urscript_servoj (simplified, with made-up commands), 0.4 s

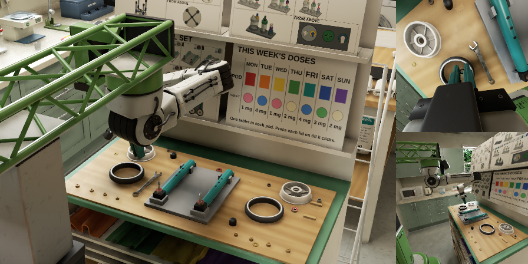R joints 14 90 -109 109 -108 78 -60, 688 229 99, 21 -8 -97, -36 -93 0, 12. Torso joints 505. Base. Camera -693 -661 1059, 80 38 -47, 43 -90 1
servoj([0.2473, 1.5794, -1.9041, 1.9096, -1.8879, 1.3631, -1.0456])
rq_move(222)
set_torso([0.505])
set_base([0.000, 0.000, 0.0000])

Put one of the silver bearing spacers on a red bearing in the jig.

servoj([0.4381, 1.6256, -1.9199, 2.2680, -1.9314, 1.4317, -0.7983])
rq_move(255)
